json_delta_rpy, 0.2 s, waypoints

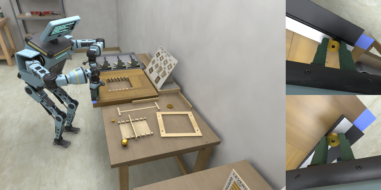R 606 -220 871, -1 0 -100, -12 -99 0, 23. L 404 125 872, 0 0 -100, -69 73 0, 23. Base. Camera 1255 -1382 1712, -18 82 -54, 97 24 4

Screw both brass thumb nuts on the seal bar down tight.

{"right": {"position": {"x": 1.9, "y": -0.2, "z": -0.5}, "rotation": {"roll": -0.4, "pitch": -0.5, "yaw": -28.0}, "grip": 0.00}, "left": {"position": {"x": 1.1, "y": 0.9, "z": 0.0}, "rotation": {"roll": 0.0, "pitch": 0.0, "yaw": -28.0}, "grip": 0.00}}
